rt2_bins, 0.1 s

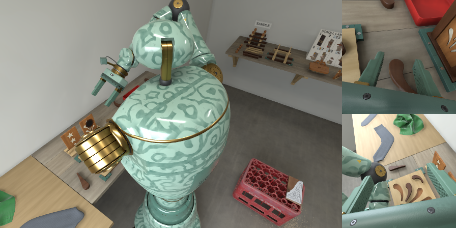R 352 86 1160, -2 82 -58, 100 2 0, 90. L 398 -138 849, 80 -17 -57, -21 -98 -1, 50. Base. Camera -262 324 1667, 47 -53 -71, -73 -69 3

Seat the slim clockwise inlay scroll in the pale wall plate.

0 128 128 128 128 128 128 46 130 128 122 129 128 130 140 128 128 128
